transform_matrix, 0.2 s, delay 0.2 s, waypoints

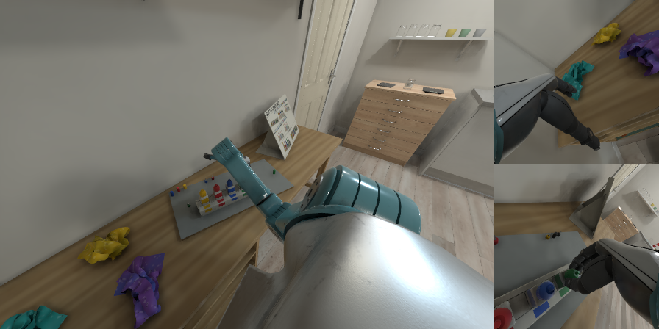R 400 -523 889, 0 0 -100, -4 -100 0, 18, tips 16 30 124, 24 63 125, 7 63 125. L 374 179 914, -6 0 -100, -100 0 6, 96, tips 15 12 123, 21 -106 124, 4 -106 125. Base. Head -60 38. Camera 114 -75 1370, 39 -68 -61, -87 -50 0
right matrix: 0.999 -0.038 -0.003 0.400 -0.038 -0.999 0.001 -0.523 -0.003 0.000 -1.000 0.889; gripper: 0.018; thumb: 0.016 0.030 0.124; index: 0.024 0.063 0.125; middle: 0.007 0.063 0.125
left matrix: -0.001 -0.998 -0.062 0.374 -1.000 0.000 0.001 0.179 -0.001 0.062 -0.998 0.914; gripper: 0.096; thumb: 0.015 0.012 0.123; index: 0.021 -0.106 0.124; middle: 0.004 -0.106 0.125
base: 0.000 0.000 0.000
head: -1.048 0.662

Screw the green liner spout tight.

right matrix: 1.000 -0.003 -0.003 0.399 -0.003 -1.000 0.000 -0.523 -0.003 0.000 -1.000 0.889; thumb: 0.016 0.029 0.124; index: 0.024 0.064 0.125; middle: 0.007 0.064 0.125
left matrix: 0.000 -0.998 -0.055 0.374 -1.000 0.000 0.003 0.179 -0.003 0.055 -0.998 0.914
base: 0.000 -0.001 0.000
